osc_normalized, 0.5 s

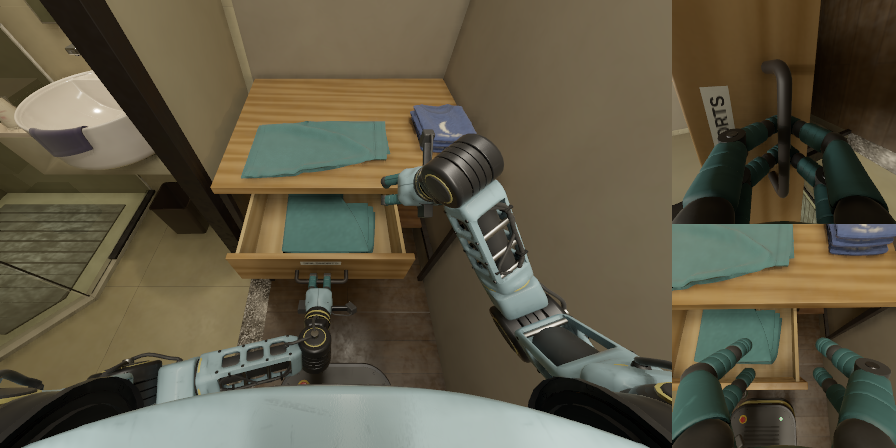R 471 -150 310, 58 0 -82, 0 -100 0, 65, tips 19 -41 131, 19 41 131, -19 41 131, -19 -41 131. L 387 41 46, 87 0 -50, -50 1 -87, 0, tips 19 3 129, 19 -5 130, -19 -4 130, -19 3 130. Base. Head 0 55. Camera 126 -1 693, 57 0 -82, 0 -100 0

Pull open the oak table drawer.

[0.000, 0.000, 0.000, 0.000, 0.000, 0.000, -0.18, 0.000, 0.000, 0.000, 0.000, 0.000, 0.000, 0.000, 0.000, 0.000, 0.000, 0.000, 0.000, -0.281, 0.002, -0.006, 0.000, 0.000, 0.000, 1.00, 0.000, 0.000, 0.000, 0.000, 0.000, 0.000, 0.000, 0.000, 0.000, 0.000, 0.000, 0.000, 0.000, 0.000, 0.000, 0.000, 0.000]
